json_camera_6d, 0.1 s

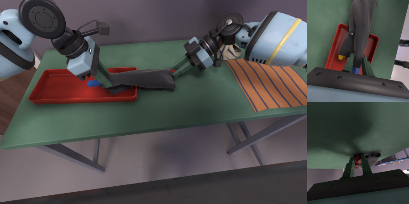R 80 -115 509, -75 51 43, 23 80 -55, 21. L -146 -71 439, 35 48 80, 14 82 -55, 24. Base. Head -7 56. Camera 381, 0 -56 -83
{"right": {"position": [0.080, -0.115, 0.509], "rotation": [0.626, 0.310, 0.715, 0.228, 0.804, -0.549], "gripper": 0.021}, "left": {"position": [-0.146, -0.071, 0.439], "rotation": [0.926, -0.304, -0.224, 0.135, 0.821, -0.555], "gripper": 0.024}, "base": [0.000, 0.000, 0.000], "head": [-0.121, 0.979]}

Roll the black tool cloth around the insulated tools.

{"right": {"position": [0.085, -0.116, 0.510], "rotation": [0.639, 0.304, 0.706, 0.228, 0.802, -0.552], "gripper": 0.013}, "left": {"position": [-0.146, -0.071, 0.439], "rotation": [0.926, -0.303, -0.223, 0.135, 0.820, -0.556], "gripper": 0.018}, "base": [0.000, 0.000, 0.000], "head": [-0.121, 0.979]}
